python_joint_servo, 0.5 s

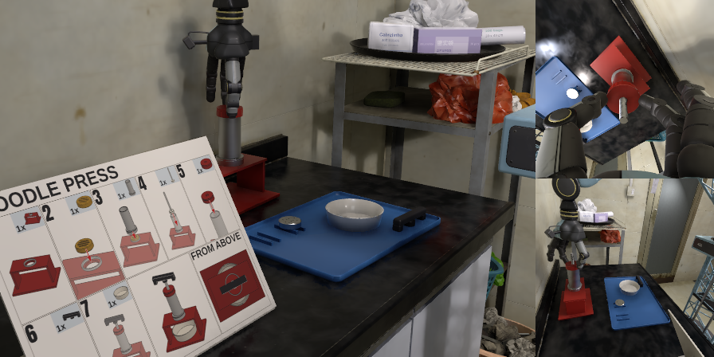R joints -1 50 1 75 -3 53 42, 879 17 235, 3 -2 -100, 78 -62 4, 51, tips 0 -41 176, 30 94 176, 0 34 178, -30 95 176. Torso joints 611. Camera -167 1133 537, 61 -73 -30, -77 -64 1
arm.servo_j([-0.012, 0.869, 0.025, 1.313, -0.049, 0.930, 0.728])
arm.gripper.move(0.051)
arm.move_thumb(0.000, -0.041, 0.176)
arm.move_index(0.030, 0.094, 0.176)
arm.move_middle(0.000, 0.034, 0.178)
arm.move_ring(-0.030, 0.095, 0.176)
torso.move(0.611)

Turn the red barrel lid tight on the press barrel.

arm.servo_j([-0.144, 0.895, -0.200, 1.279, 0.146, 0.978, 1.506])
arm.gripper.move(0.037)
arm.move_thumb(0.000, -0.021, 0.171)
arm.move_middle(0.000, 0.008, 0.170)
arm.move_ring(-0.030, 0.094, 0.176)
